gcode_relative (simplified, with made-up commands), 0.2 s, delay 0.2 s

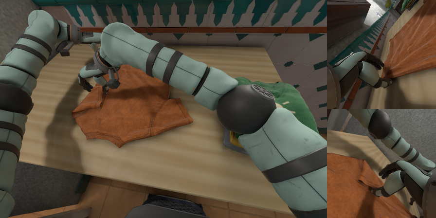R 520 300 843, -2 25 -97, -3 97 25, 39, tips 13 14 104, 17 65 105, 3 66 105. L 743 351 837, 26 -26 -93, -40 85 -34, 40, tips 13 -13 104, 18 -65 105, 4 -66 106. Base. Head 10 33. Camera 290 18 1124, 53 14 -83, 16 -99 -7

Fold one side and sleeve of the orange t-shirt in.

T1 G91 G1 X0.2 Y0.2 Z-0.3 A0.0 B0.0 C0.0 S39.6
T2 G91 G1 X-0.3 Y-0.1 Z-0.2 A-0.1 B0.0 C-0.1 S40.1
